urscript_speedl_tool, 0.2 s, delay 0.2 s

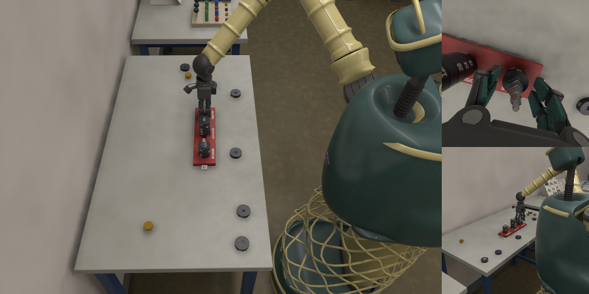R -62 1094 1121, 0 100 0, -1 0 100, 66. Base. Camera 1153, 0 77 64, 100 -1 0

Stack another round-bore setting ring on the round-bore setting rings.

speedl(in_tool([-0.047, -0.072, -0.158, 0.00, 0.00, 0.00]), a=5)
rq_move(104)
set_base([0.000, 0.000, 0.00])
